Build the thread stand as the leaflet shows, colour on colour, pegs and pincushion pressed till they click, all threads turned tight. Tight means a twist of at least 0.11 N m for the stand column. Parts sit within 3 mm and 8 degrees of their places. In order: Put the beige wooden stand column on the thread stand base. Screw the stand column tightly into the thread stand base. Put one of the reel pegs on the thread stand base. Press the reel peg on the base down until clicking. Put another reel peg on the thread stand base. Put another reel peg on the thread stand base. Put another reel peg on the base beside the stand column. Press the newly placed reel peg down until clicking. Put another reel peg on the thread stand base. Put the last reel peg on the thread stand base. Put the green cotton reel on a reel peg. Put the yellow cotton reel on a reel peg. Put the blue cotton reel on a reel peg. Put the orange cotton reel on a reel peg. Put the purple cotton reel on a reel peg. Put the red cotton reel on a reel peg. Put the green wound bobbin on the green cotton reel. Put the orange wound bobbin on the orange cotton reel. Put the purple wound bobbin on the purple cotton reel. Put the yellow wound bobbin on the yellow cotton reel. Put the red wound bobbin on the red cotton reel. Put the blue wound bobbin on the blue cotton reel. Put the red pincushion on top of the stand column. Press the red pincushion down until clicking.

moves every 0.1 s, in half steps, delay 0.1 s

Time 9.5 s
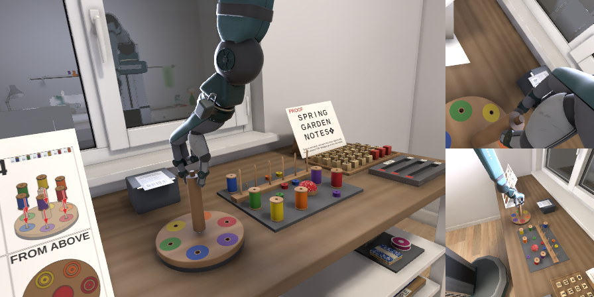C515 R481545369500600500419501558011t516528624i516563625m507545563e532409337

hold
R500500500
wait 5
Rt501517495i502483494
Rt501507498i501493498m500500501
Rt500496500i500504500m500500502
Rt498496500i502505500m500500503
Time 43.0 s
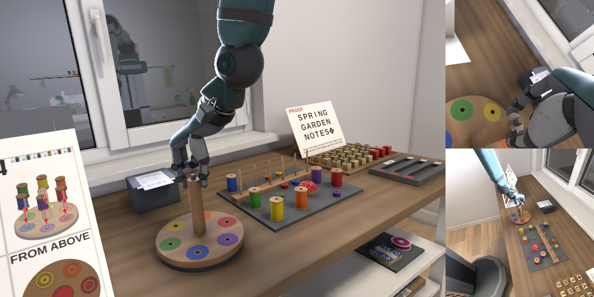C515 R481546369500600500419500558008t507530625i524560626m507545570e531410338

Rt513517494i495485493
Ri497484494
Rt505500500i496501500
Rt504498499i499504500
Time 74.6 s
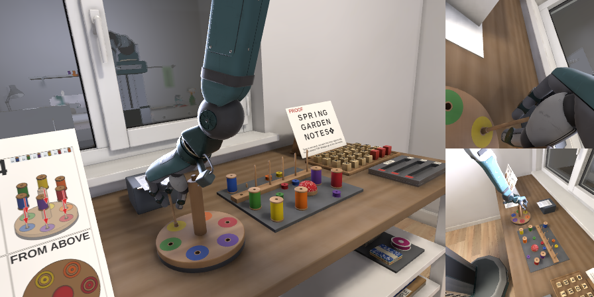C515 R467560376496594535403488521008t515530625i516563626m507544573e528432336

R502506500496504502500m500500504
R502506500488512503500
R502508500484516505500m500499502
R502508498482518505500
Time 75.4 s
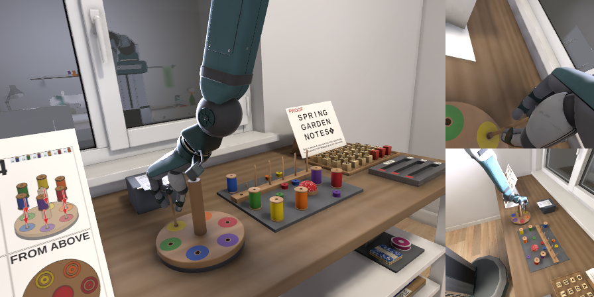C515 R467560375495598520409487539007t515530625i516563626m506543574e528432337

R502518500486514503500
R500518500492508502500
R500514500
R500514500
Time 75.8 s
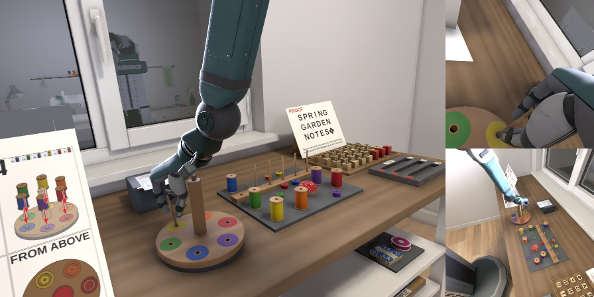C515 R467564375494599511413490549007t515530625i516563626m506543576e528434337

R500512500m500501500
hold
Rm500501499
hold
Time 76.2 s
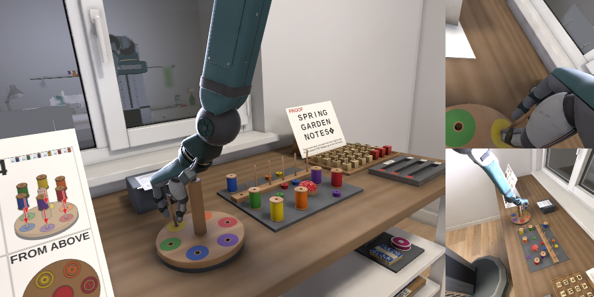C515 R467566375495599510414490549008t515530625i516563626m506544576e528437337

Rm500500499
R500492502t500492500i500508500
R502476500m500500499
R502464500
R500458500i499503500
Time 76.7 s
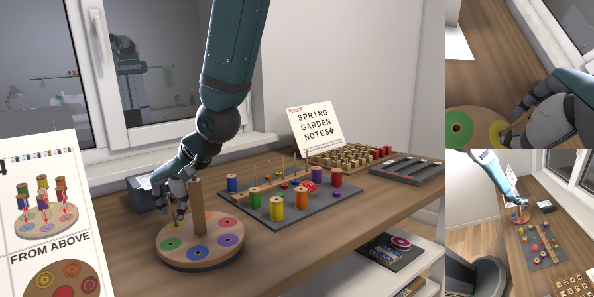C515 R467564375494599510414490549016t515525625i516568626m506544575e528434337

R500458500500500500500
R502456500t500498500
R502456500t500499500
R500456500
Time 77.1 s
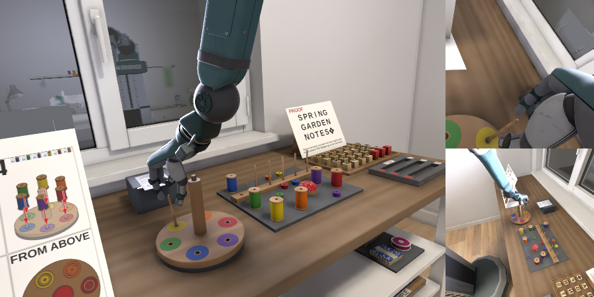C515 R467555374494599511414490549020t515523625i515571626m506544574e528426337

R502464504498502500500
R504480508496506500500
R505492510496506500500
hold
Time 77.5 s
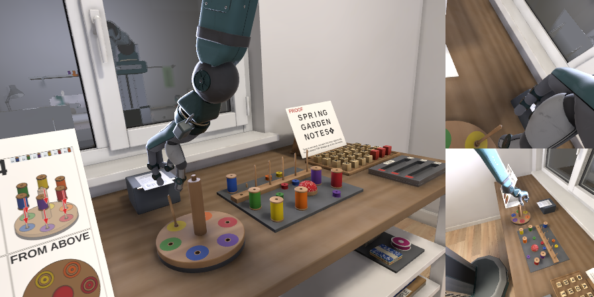C515 R468548375494599509414490551020t515522625i515571626m506544574e529419337

hold
hold
R496498496
R492500494
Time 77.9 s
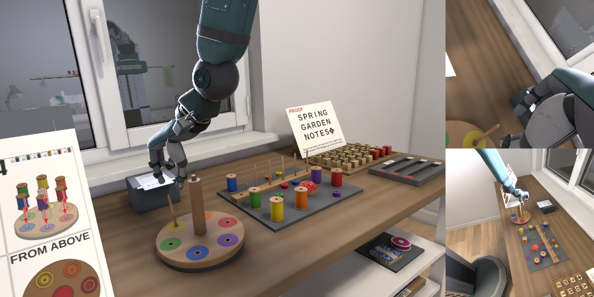C515 R468547376494599509415491552020t515522625i515571626m506544574e529418338

R492504494500498500500
R494508494
hold
hold
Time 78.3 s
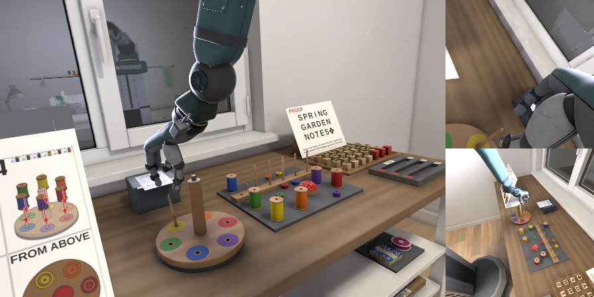C515 R466548375494599508415491551020t515522625i515571626m506544574e529419337

hold
R497512490500498500500t500503499i500497499
R493520482m500500499
R495524484500498500500t500502500i500498500m500499500
R498520492m500500499
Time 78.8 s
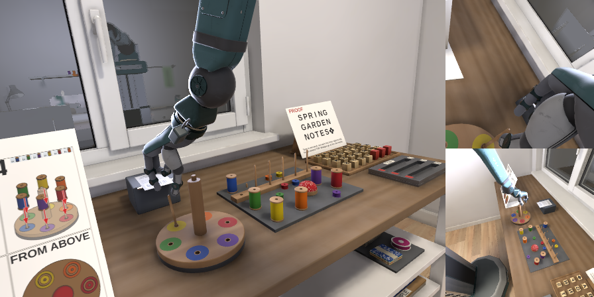C515 R466550373494600508414491550017t515524624i515569625m506544574e528421336

R500520496m500500499
R502518498t500501500i500499500
R502518500i500498500m500500501
R502520502t500502500m500500501
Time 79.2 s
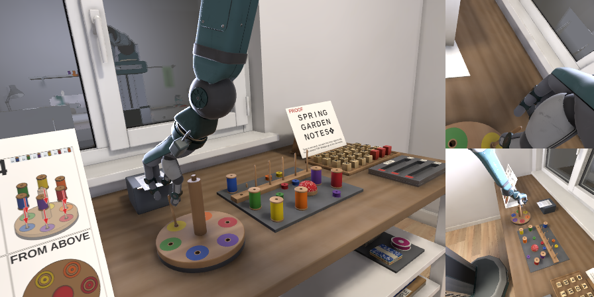C515 R466555372494600508414491550016t515525624i515569625m506544573e527425336

R502520502
R502518502i500498500m500500499
R502518500t500501500m500500501
R502518502i500499500
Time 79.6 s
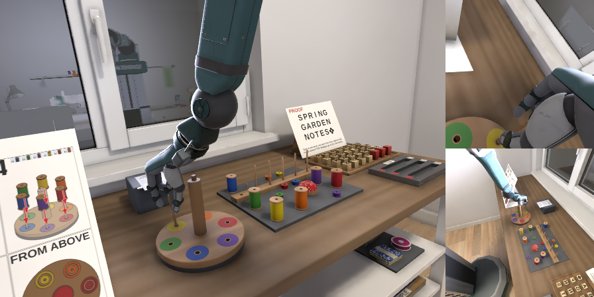C515 R466559372494599508414491550014t515527624i515567626m506544573e527429336

R502516504
R506516504500502500500
R508522504
R508526504
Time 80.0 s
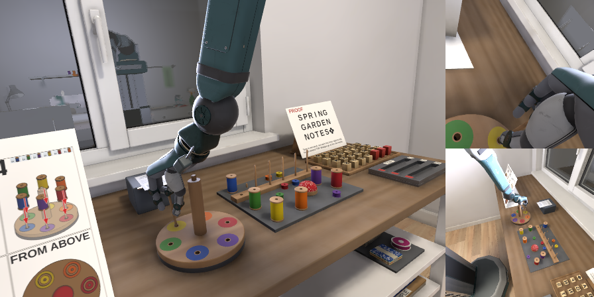C515 R466561373494599509414490550013t516527624i515566626m506543572e528432336

R506528502
R504526500m500501504
R504526496
hold
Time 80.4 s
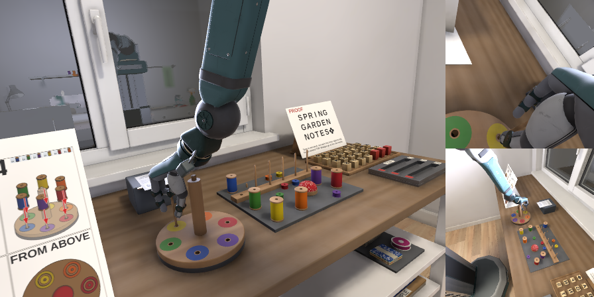C515 R467563374493599510414489550013t516527624i515566626m506544569e528434337

hold
R504512494t500502500i500498500m499499506
R504498494m500499505
R502480496m500500503
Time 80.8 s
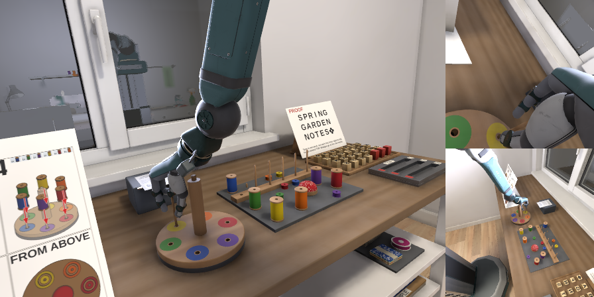C515 R467562374494599509414490550011t516528624i516565626m506544570e528434337

R500458500t500502500i500498500
R499428514502500500500
R508414531506500500500
R531432554508502498500i500498500m500500501
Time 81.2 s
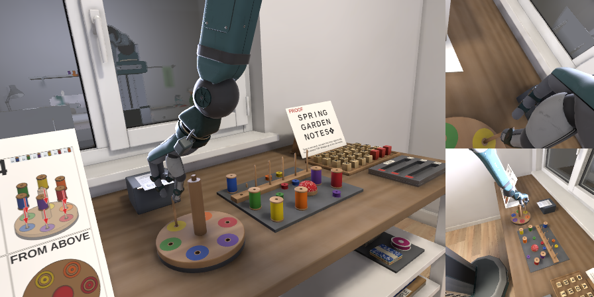C515 R467552376494599510414489551008t516530624i516563626m506544572e529425337

R556462572512506499500t499501500i499499500m500500502
R575490579512508497500
R586506575512508497500
R590516572512510497500
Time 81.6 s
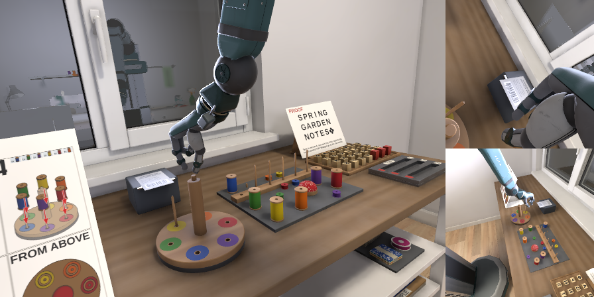C515 R479545390496598518416486553007t515531624i515562626m507544574e534416344

R592522568512510497500
R596524564510512497500
R596524562510512497500
R593522560510510495500
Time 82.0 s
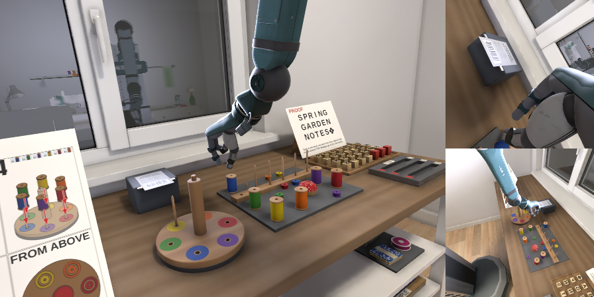C515 R498549404499597526420484558007t515531624i515562626m507544574e543419353

R587522555510510495500
R567518544510508497500
R546512531506504496500
R525506518
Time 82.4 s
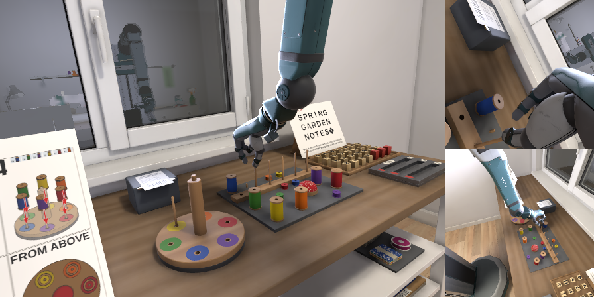C515 R514553414504594533424482562007t515531624i515562626m507544574e551423360

hold
hold
R502500500
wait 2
R500518502500500500500
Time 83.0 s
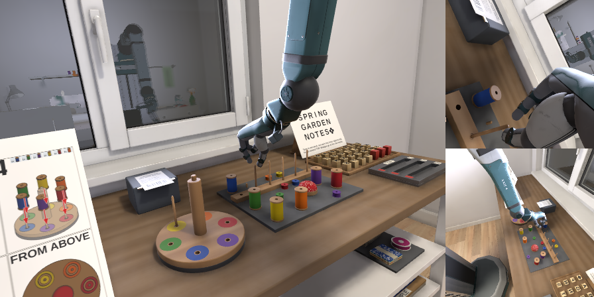C515 R516554416505594533424482562007t515531624i515562626m507544574e552424361

R500536502
R502544500
R500536500
R500522500
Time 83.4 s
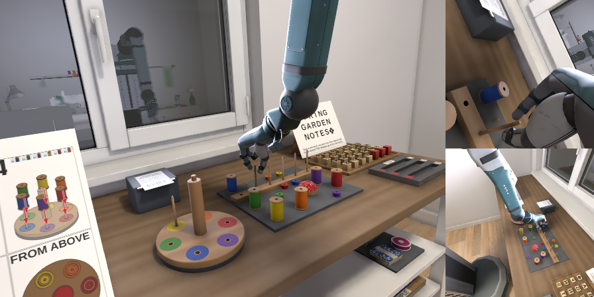C515 R516559416505594533424482562007t515531624i515562626m507544574e552430361

hold
hold
hold
Rt500505500i501494500
hold
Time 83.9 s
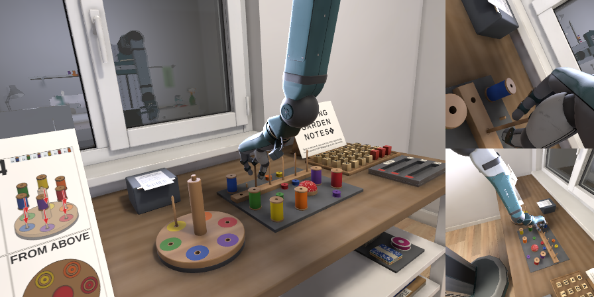C515 R516562416505594533424482562007t515531624i515562626m507544574e552433361

R500502500t500505500
Rt500501499i500497499
Rt500501499i500497499m500500499
Rt500501500m500500498
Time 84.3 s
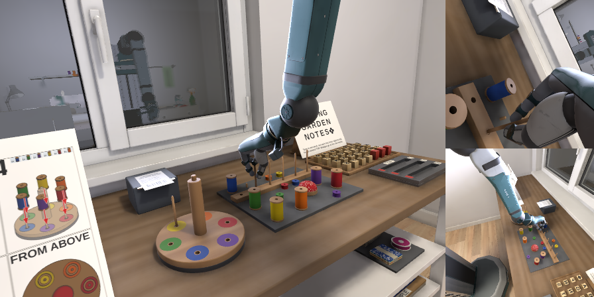C515 R516562416505594533424482562000t515536624i516556625m507544574e552433361

hold
hold
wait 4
R500496500
R502490502
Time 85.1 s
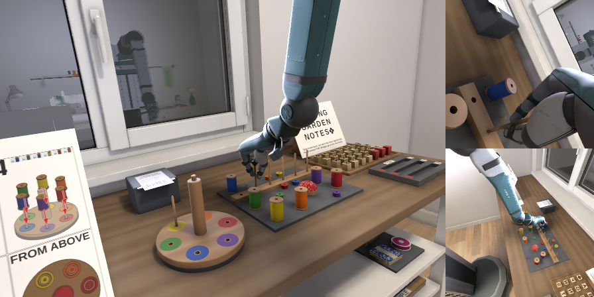C515 R516562416505594533424482562000t515536624i516555625m507544572e552433361

R502482502
R500474500
R500468500
R498466498
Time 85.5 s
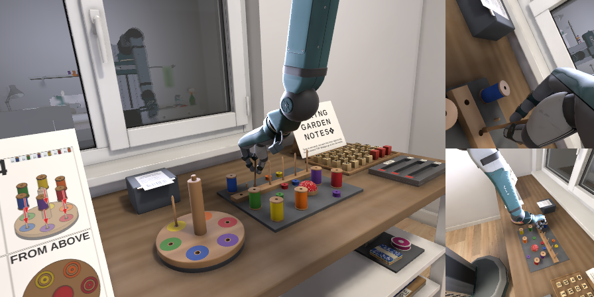C515 R516558416505594533424482562000t515536624i516555625m507544572e552430361

R485474485500496500500
R468488468502492500500
R451498451502486500500
R438502440502484500500
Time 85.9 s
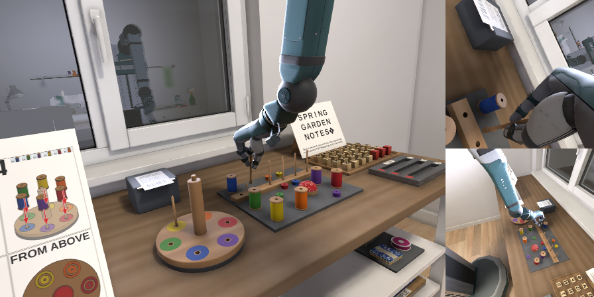C515 R512554412504594534421482559000t515536624i516555625m507544572e551424360

R430502434502482500500
R430504430502480500500
R428504429502480500500
R430506430500480500500
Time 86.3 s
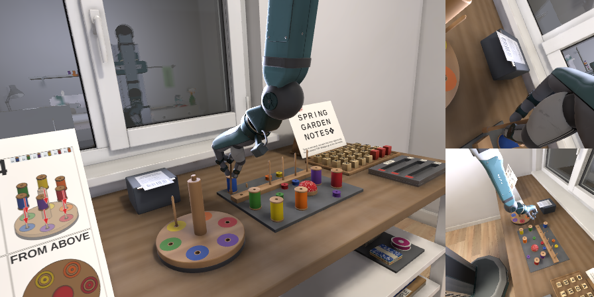C515 R498554398499593536414481547000t515536624i516555625m507544572e542425353

R434506434500482500500
R442506440500484500500
R455506455502488502500
R470506470502492502500
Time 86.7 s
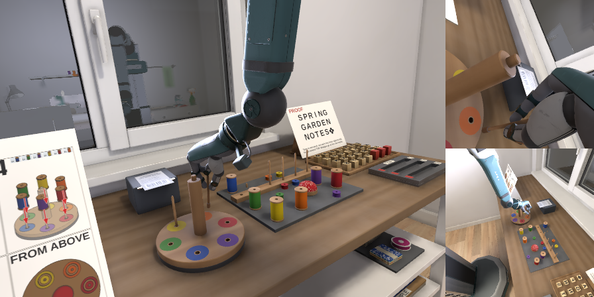C515 R485556386494593536409481536000t515536624i516555625m507544572e535426345

R485504485500496500500
R494500494
hold
hold
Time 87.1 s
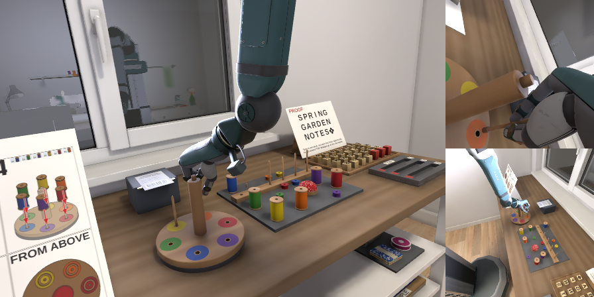C515 R482556383493593536408480533000t515536624i516555625m507544572e532427343

hold
R504504498
R508508498
R506510498
R502508500
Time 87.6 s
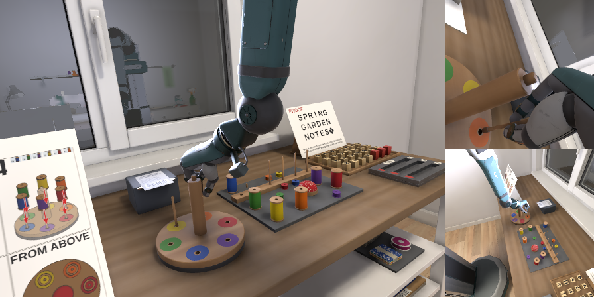C515 R483557383493593536408480533000t515536624i516555625m507544572e533427343

R500508502
R498508504
R498506504
R496504502
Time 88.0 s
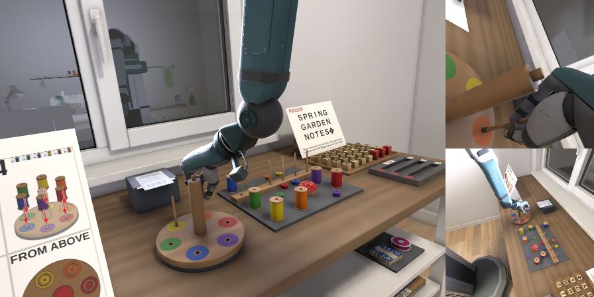C515 R483559383493593536408481534000t515536624i516555625m507544572e533429343

R496502502
R494502502
R496504502
R498506502
